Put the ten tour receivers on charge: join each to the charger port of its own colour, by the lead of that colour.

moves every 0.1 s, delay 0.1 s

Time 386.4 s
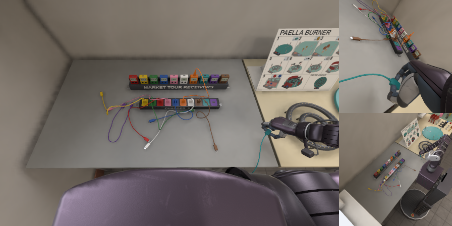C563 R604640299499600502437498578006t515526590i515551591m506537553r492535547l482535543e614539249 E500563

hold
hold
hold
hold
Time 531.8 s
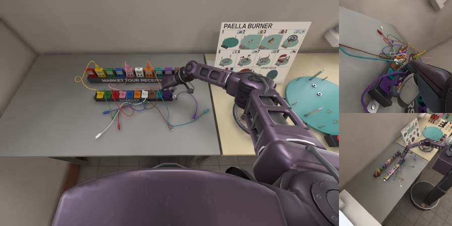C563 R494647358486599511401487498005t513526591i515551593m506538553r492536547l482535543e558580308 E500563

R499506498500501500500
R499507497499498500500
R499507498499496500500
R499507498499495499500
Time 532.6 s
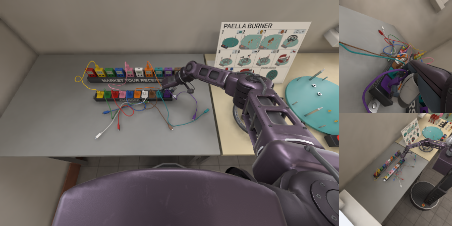C563 R495648358486598511401486497005t513527590i515551593m506538553r492536547l482535543e557580308 E500563

R498506498
R498506497499498499500
hold
hold
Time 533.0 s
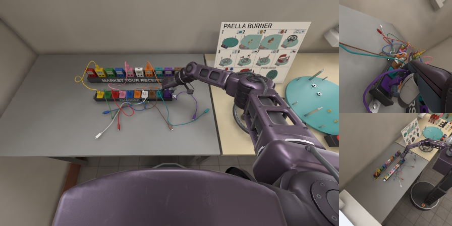C563 R495648358486598511401486499005t513527590i515551593m506538553r492536547l482535543e558580308 E500563

R498506497500499500500
hold
hold
hold
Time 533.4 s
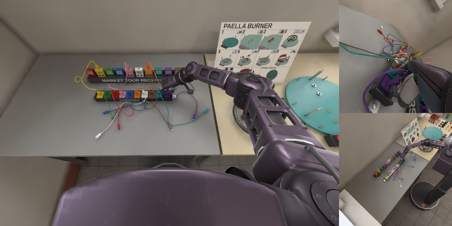C563 R495648358485598511401486498005t513527590i515551593m506538553r492536547l482535543e558580308 E500563

hold
R498504497
R499503498
R499502498
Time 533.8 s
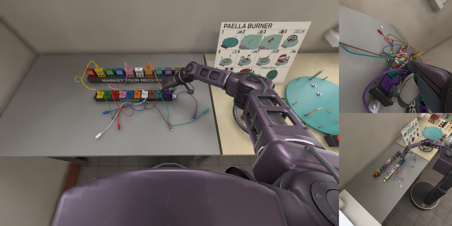C563 R495648358486598511401486498005t513527590i515551593m506538553r492536547l482535543e558580308 E500563

hold
R499501498
hold
hold
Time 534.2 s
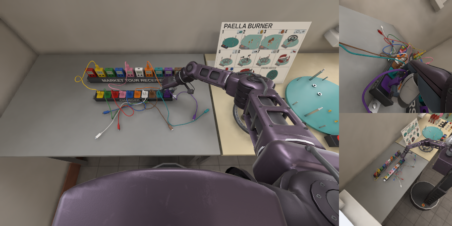C563 R495648358486598510401486498005t513527590i515551593m506538553r492536547l482535543e558580308 E500563

hold
Rt505524484i506474480m500500501
R499501498t503514492i503485490m500499504r500499503l501498502
R499501498500500501500t502501499i501499497m500500505l500499504
R500501498500500502500t501496501i499505499m500499507r500498506l500499504
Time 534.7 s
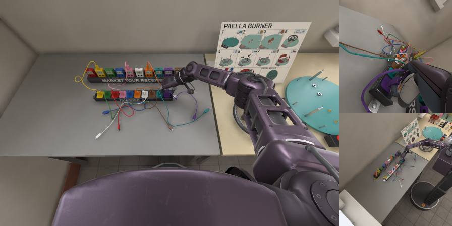C563 R495648358486598510401486498005t513527590i516551593m506537555r492535549l482534544e558580308 E500563

R500501498500499505500i499506499m500499506l500499503
R500500499500499506500t501496500i498505500r500500504l500500501
R499500499500500506500i499504500r500500503l501500503
R499499499500500506500t500500499
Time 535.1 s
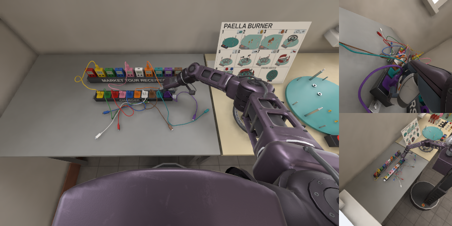C563 R495648357479597510402480497011t514522591i514556591m506536562r492534554l482533547e559582306 E500563

R499499499500500505500
R499498500500500504500i499502501
R499496499500500501500
R499494499499500497500i500499500
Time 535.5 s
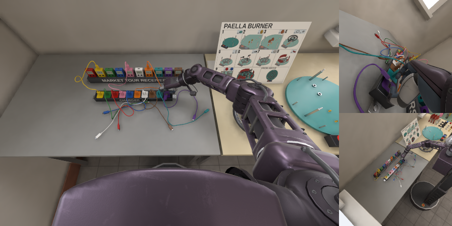C563 R495648357473596510404473497012t514523590i514558592m506536562r492534556l482533550e559584305 E500563

R499491499491500491500i500498500
R498489500485500487500
R498489500487500486500
R498492500494500487500
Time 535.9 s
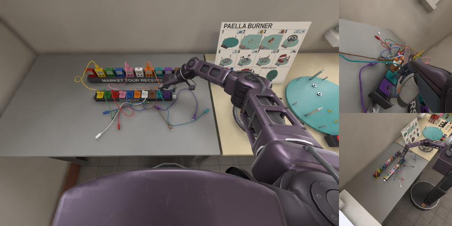C563 R495644357487599496401487500011t514523590i514556592m506536562r492534556l482533550e554578309 E500563

R499496499499500491500
R499498499
hold
hold
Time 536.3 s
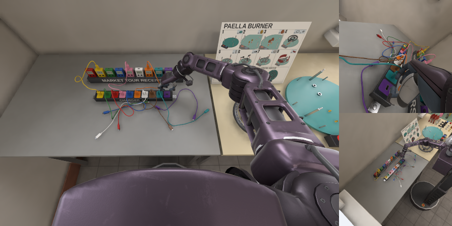C563 R495643357495600495400495500011t514523590i514556592m506536562r492534556l482533550e553575311 E500563

hold
hold
hold
R498500498
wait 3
R508495492t500497501i500503500e516492499
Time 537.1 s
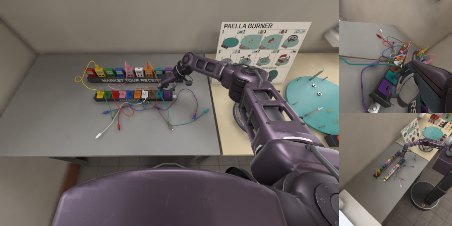C563 R495643357495600495400495500011t514523590i514556592m506536562r492534556l482533550e553575311 E500563

R516493485501498500500e529489496
R523495478504487501500e531493494
R523501474507475501500
R520505475509468502500
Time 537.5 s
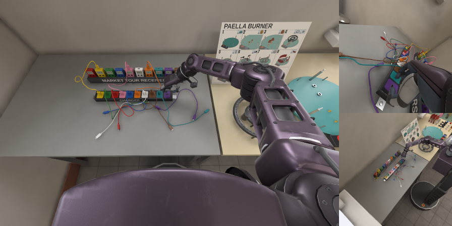C563 R500642352495600497400495493015t514520591i514559592m506536562r492534556l482533550e561572309 E500563

R517508477510466503500
R515509478510465505500
R513510478509465506500e503506496
R506513476508465506500
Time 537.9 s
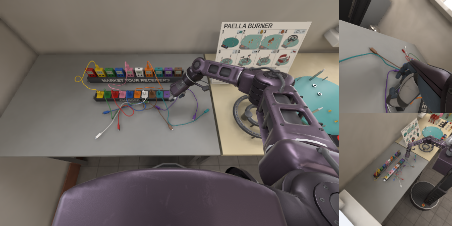C563 R508645342488599508417495445015t514520591i514559592m506536562r492534556l482533550e567576306 E500563

R497516476507467507500
R482517480505475505500
R470515487503484503500
R461509496
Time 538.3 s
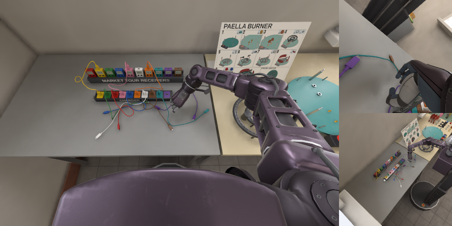C563 R507651335477597510443495418015t514520591i514559592m506536562r492534556l482533550e564579306 E500563

R457504504
R457500508500500500500e459502507
R459498509e457499507
R467497509
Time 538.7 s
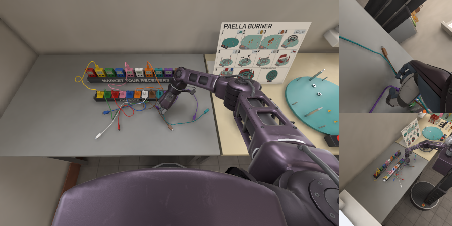C563 R491653335476597509449495414015t514520591i514559592m506536562r492534556l482533550e549583308 E500563

R476497507
R487498504
hold
R499499499
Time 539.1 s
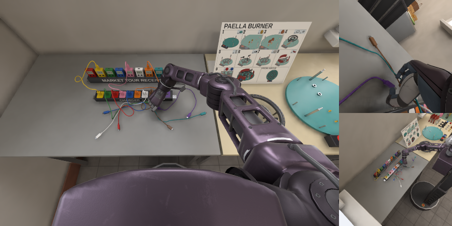C563 R481652339476597509449495414015t514520591i514559592m506536562r492534556l482533550e537582309 E500563

hold
hold
R501503498502501499500
R503507497503503499500
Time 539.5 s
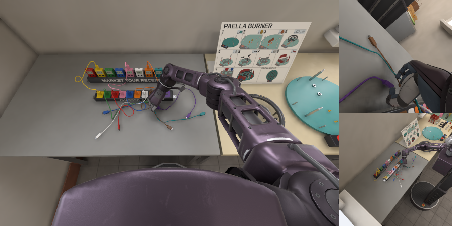C563 R481652338476597509449495414015t514520591i514559592m506536562r492534556l482533550e537582309 E500563

R503509497
R501509498
R499508499
R498506499
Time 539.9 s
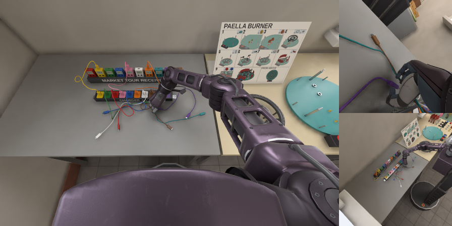C563 R482655338477597512446497416015t514520591i514559592m506536562r492534556l482533550e539583309 E500563

R499503499
hold
hold
hold
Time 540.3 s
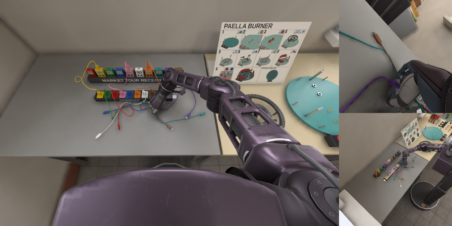C563 R482657338477597512446497416015t514520591i514559592m506536562r492534556l482533550e538584308 E500563

Ri499500500
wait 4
Rt500505500i500495500
hold
Ri501495500
Ri501495500
Rt500501500i501495500
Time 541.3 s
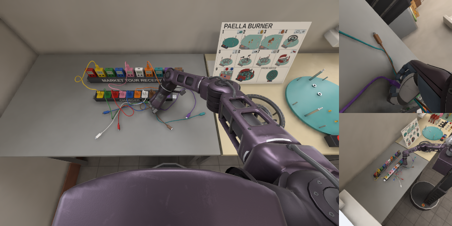C563 R482657338477597512446497416008t514524591i515554592m506536562r492534556l482533550e538584308 E500563

Rt500502500i500495500
Rt500503500i500495500
Rt500503500i500495500
Rt500503500i501495500
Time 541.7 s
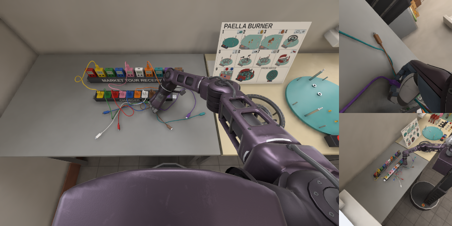C563 R482657338477597512446497416003t514527591i515548592m506536562r492534556l482533550e538584308 E500563

Rt500500499i500499499
Rt501503498i501496498r500500499
Rt501507497i501493496m500500498r500500497l500500498
Rt501508497i502492496m500500497
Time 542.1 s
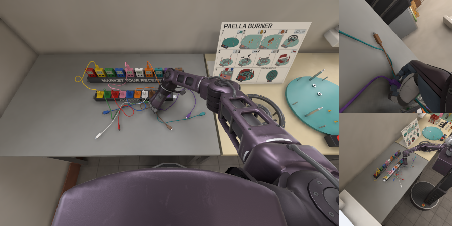C563 R482657338477597512446497416002t515527591i516547592m506536562r492534556l482533550e538584308 E500563

Rl500500498
R500499499m500500497r500500498l500500498
R500498499t500507497i500492496m500500497r500500498
R505497499r500500498l500500498
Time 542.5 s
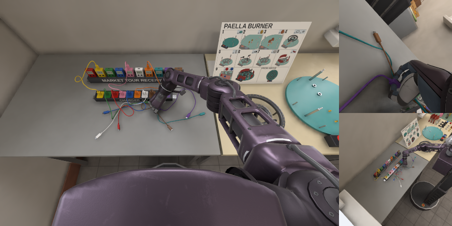C563 R482657338477597512446497416000t515528590i518545592m506536559r492534553l482533548e538584308 E500563

R513496497m500500497r500500498
R522496497498502500500
R530497497495505501500t501508497i500492495m500500498r500500498l500501498
R533498498489511504500
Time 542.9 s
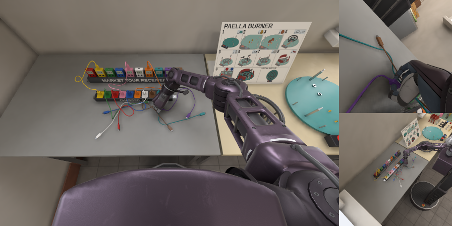C563 R487656337477597511446497416000t515528591i517545593m506536555r492533550l482533546e544584308 E500563

R533499499482519507500m500501498r499501498e522507492
R533500501478525509500
R532500502477526512500t501508496l500501499
R530501501481522512500
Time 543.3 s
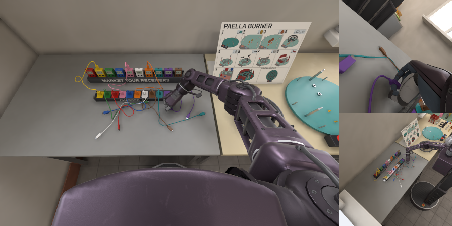C563 R500655337470595497430476433000t515528591i516545593m506537553r492534548l482534544e553586305 E500563

R525501500488515509500r500501499
R516500500494509505500
R507500500
hold
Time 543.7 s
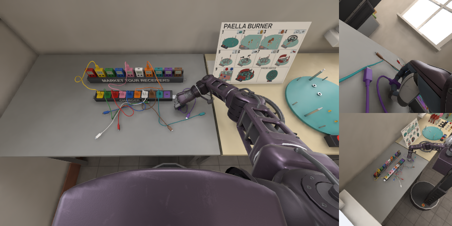C563 R509655337456589488421455458000t514528591i516545593m506537553r491535547l482535543e557591301 E500563

hold
hold
R499501499
R499503499e494497504
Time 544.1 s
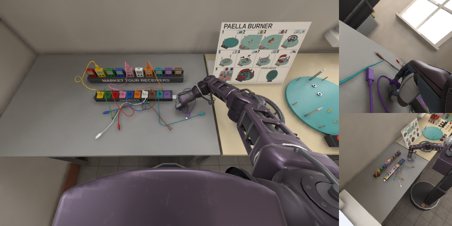C563 R510656337455589488421455459000t514528591i516545593m506537553r491535547l482535543e557591301 E500563

R499503499e495497504
Re498498503
hold
hold
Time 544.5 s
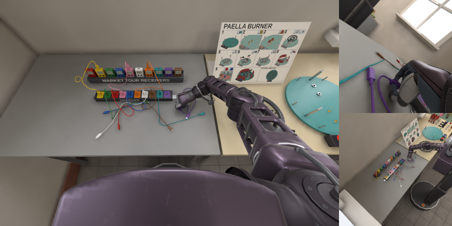C563 R510656337455589488421455459000t515529591i516546593m506537553r491535547l482535543e556590302 E500563

hold
R500500500501500493500t500505498i501494496r500501500
R501499500502500486500t500502499i500498499r500501500
R503498500504498483500t500499500i500501500r500499500
